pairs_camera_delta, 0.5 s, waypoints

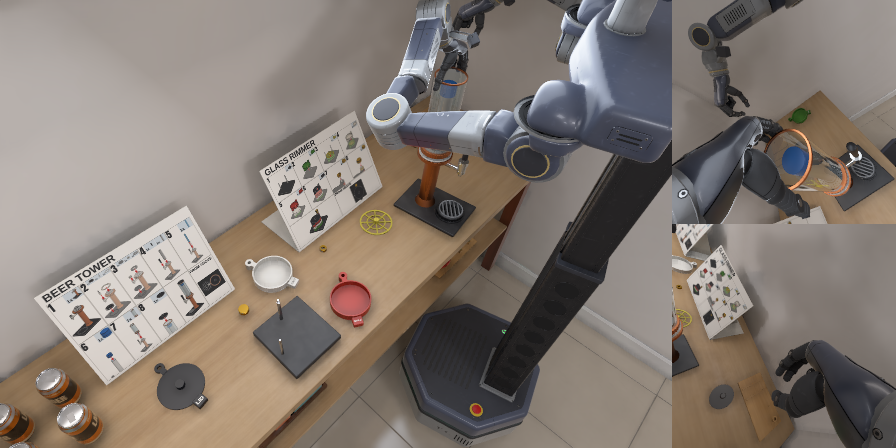R 418 -595 1481, 0 65 76, -99 -13 11, 20, tips 15 29 124, 24 65 125, 6 65 125, -10 40 66, -21 39 59. L 312 -402 1259, 0 66 75, -69 55 -48, 96, tips 16 16 122, 21 -109 123, 4 -109 125, -12 -106 122, -28 -102 103. Base. Camera 1196, 0 -65 -76

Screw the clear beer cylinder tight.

R: position x=+0 y=+0 z=+0 grip=-1 thumb thumb_x=+0 thumb_y=+0 thumb_z=+0 index index_x=+0 index_y=+0 index_z=+0 middle middle_x=+0 middle_y=+1 middle_z=+1 ring ring_x=+0 ring_y=+0 ring_z=+0 little little_x=+0 little_y=+0 little_z=+0 | L: position x=+2 y=-1 z=+0 rotation rx=+0.1 ry=-37.7 rz=-43.9 thumb thumb_x=+0 thumb_y=-1 thumb_z=+0 index index_x=+0 index_y=+1 index_z=+0 middle middle_x=-1 middle_y=+0 middle_z=+0 ring ring_x=+0 ring_y=-3 ring_z=-1 little little_x=+0 little_y=-4 little_z=-3 | base forward=+0 left=+0 turn_left=+0.0
